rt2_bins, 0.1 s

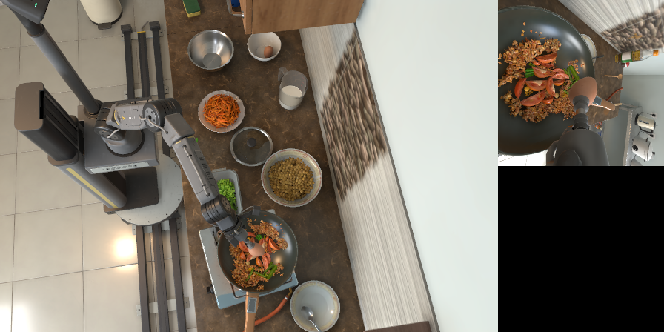R 503 -541 270, 48 -53 -69, 33 -62 71, 0. Base. Camera 445 -733 1662, 6 32 -95, 99 -15 2

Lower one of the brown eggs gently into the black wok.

0 127 120 127 128 129 126 255 128 128 128
